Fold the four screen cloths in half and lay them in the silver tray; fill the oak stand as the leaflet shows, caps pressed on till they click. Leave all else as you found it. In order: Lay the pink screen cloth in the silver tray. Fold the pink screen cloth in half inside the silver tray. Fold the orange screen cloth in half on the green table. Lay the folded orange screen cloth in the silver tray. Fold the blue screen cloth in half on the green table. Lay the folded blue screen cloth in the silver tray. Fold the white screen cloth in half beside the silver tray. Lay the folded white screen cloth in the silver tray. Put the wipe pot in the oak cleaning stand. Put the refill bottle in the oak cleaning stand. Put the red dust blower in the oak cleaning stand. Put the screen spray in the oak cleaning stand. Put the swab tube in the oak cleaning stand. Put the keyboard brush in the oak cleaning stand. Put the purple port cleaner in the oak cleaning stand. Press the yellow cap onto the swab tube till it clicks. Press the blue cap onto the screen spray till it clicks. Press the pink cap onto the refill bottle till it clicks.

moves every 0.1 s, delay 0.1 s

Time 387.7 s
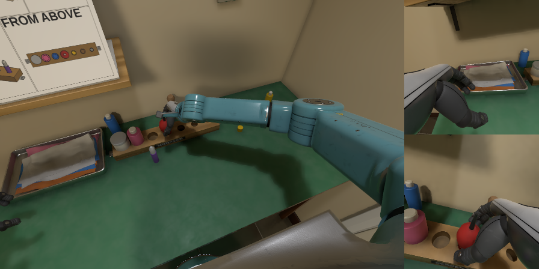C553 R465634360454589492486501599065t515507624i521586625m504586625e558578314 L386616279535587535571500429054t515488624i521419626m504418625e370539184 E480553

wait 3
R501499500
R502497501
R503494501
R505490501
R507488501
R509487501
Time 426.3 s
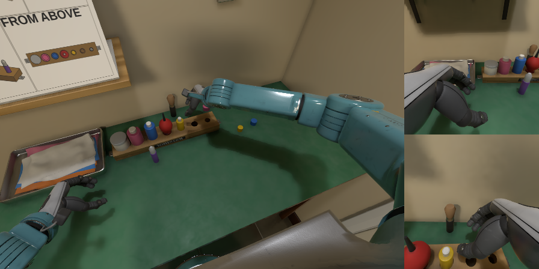C553 R486625374449586505511500599041t515519625i521574626m505574626e573575313 L427627294546579541567500426052t515486624i521419626m504420625e389590190 E480553

R493501512501512503500e482504501
R491501512501512502500i500499500
R491501511501510502500
R491502509501508501500
R491502508501506501500
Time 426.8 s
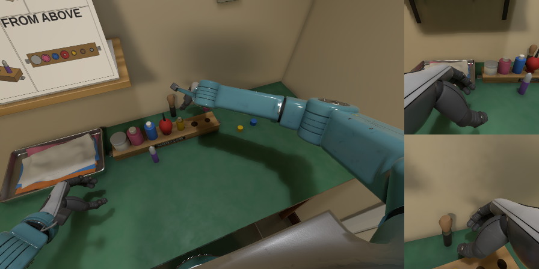C553 R482626381447583517532500595039t515520625i521573626m505574626e563578313 L427627294546579541567500426052t515486624i521419626m504420625e390590190 E480553

R491502507500505501500
R491504507500504501500
R490504506501503500500
R491504504501503500500
R493504503
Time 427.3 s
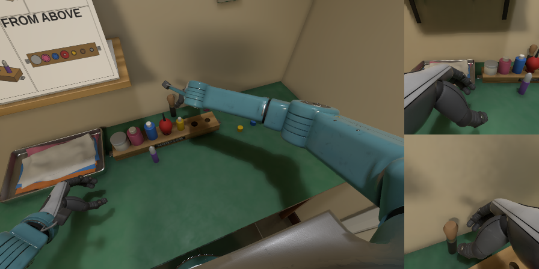C553 R477627385448582523540500592039t515520625i521573626m505574626e554579313 L427627294546579541567500426052t515486624i521419626m504420625e390590190 E480553

R495503503500502500500
R497502502
hold
hold
hold
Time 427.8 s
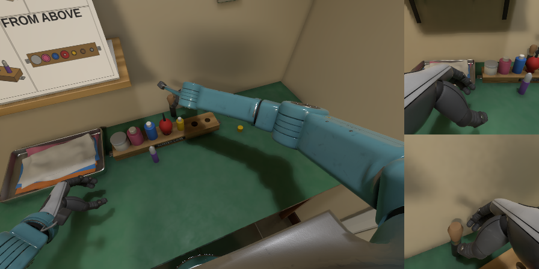C553 R475629386448582524542500591039t515520625i521573626m505574626e550579313 L427627294546579541567500426052t515486624i521419626m504420625e389590190 E480553

R498502500
R496505501t500501500
R494507502
R493508503
R493509503
R494508503
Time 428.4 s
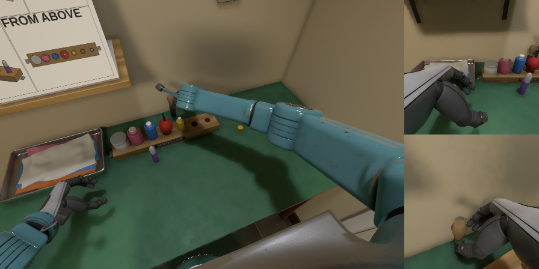C553 R473632387448582524542500591038t515520625i521573626m505574626e546579312 L427627294546579541567500426052t515486624i521419626m504420625e390590190 E480553

R495508502
R496507502
R496507501
R497507502
R497507502
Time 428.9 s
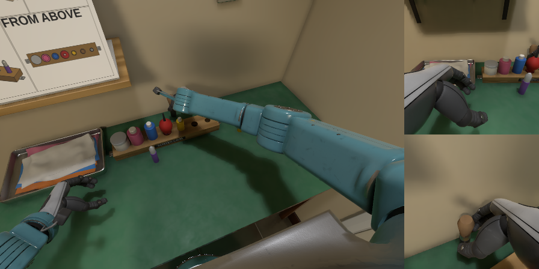C553 R470636388448582524542500591038t515520625i521573626m505574626e541580311 L427627294546579541567500426052t515486624i521419626m504420625e390590190 E480553

R497506501
R498504501
R499503500
hold
R500501500
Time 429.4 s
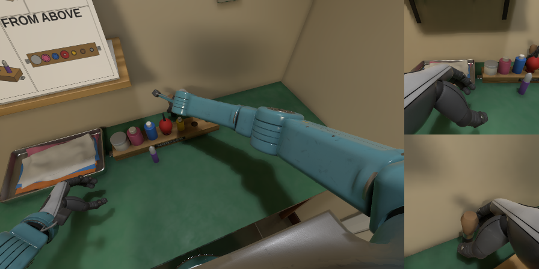C553 R469638389448582524542500591038t515520625i521573626m505574626e537580310 L427627294546579541567500426052t515486624i521419626m504420625e390590190 E480553

Rt500504500i500497500m500497500
Rt500506500i500494500m500495500
Rt500506500m500494500
Rt500506500i500494500m500494500
Rt500506500i500494500m500494500
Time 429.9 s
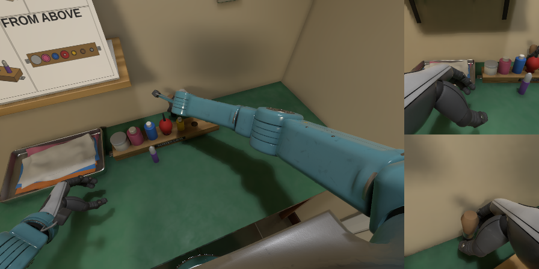C553 R469639389448582524542500591028t515525625i521568626m505569626e537580310 L427627294546579541567500426052t515486624i521419626m504420625e390590190 E480553

Rt500505500i500494500m500494500
Rt500500499i500499500m500494500
Rt500507498i500496499m500498499
Rt501514496i500493498m500498498
Rt502519494i500490496m500497497
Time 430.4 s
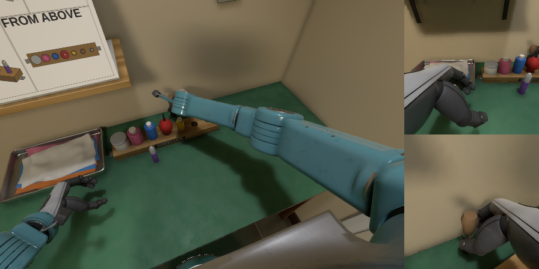C553 R469639389448582524542500591021t515528625i521563626m505563626e537580310 L427627294546579541567500426052t515486624i521419626m504420625e389590190 E480553

Rt501517495m500495498
Ri499490497m500494498
Rt501513496i499491497m500495498
Rt501511497i499493498
hold
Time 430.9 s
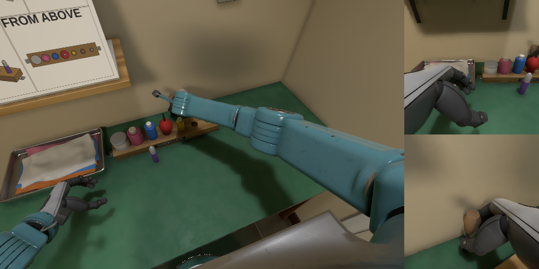C553 R469639389448582524542500591018t515530624i522563625m504564625e537580310 L427627294546579541567500426052t515486624i521419626m504420625e390590190 E480553

Rm500496499
hold
hold
R500497500
R501494500501500499500
